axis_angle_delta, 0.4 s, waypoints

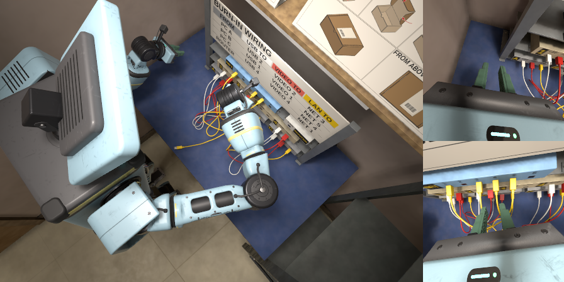R 550 -126 233, 49 8 -87, 14 -99 -2, 27. L 513 244 185, 72 0 -70, -1 -100 0, 24. Base. Camera 161 -379 1166, 19 21 -96, 76 -65 0

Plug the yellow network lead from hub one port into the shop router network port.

right position: -8.7 2.2 -1.0; rotation: -0.01 0.00 1.00 30.4
left position: 0.0 -0.1 0.1; rotation: -0.98 0.21 0.04 0.4
base: 0.0 0.0 0.0
